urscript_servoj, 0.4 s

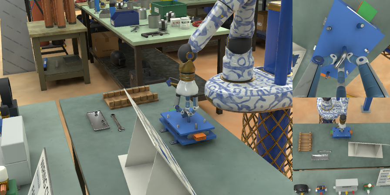R joints -69 36 -50 123 -137 -40 -10, 401 169 85, 2 -1 -100, -100 1 -2, 1, tips 0 -10 145, 7 4 144, -7 3 144. Torso joints 593. Base. Camera 978 1384 703, -30 -88 -37, -94 34 -5
servoj([-1.1993, 0.6223, -0.8795, 2.1481, -2.3909, -0.6990, -0.1801])
rq_move(253)
set_thumb([0.000, -0.010, 0.145])
set_index([0.007, 0.004, 0.144])
set_middle([-0.007, 0.003, 0.144])
set_torso([0.593])
set_base([0.000, 0.000, 0.0000])

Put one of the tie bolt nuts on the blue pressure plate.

servoj([-1.2033, 0.6196, -0.8838, 2.1466, -2.3949, -0.7024, -0.1760])
rq_move(181)
set_thumb([0.000, -0.029, 0.146])
set_index([0.024, 0.014, 0.147])
set_middle([-0.025, 0.014, 0.147])
set_base([0.000, 0.000, -0.0002])
